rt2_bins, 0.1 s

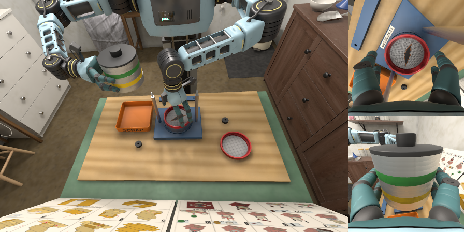R 445 -177 1090, 14 99 -5, 99 -14 0, 104, tips 18 -59 131, 19 61 132, -19 60 132, -19 -60 132. L 466 -11 904, -1 0 -100, 82 58 -1, 112, tips 18 66 131, 19 -66 131, -19 -66 131, -19 66 131. Base. Camera 853 37 1404, -58 -9 -81, -3 100 -9

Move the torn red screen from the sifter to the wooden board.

0 128 128 128 128 128 128 51 128 128 128 128 128 128 128 128 128 128 128 128 128 128 128 128 128 128 0 128 128 128 128 128 128 128 128 128 128 128 128 128 128 128
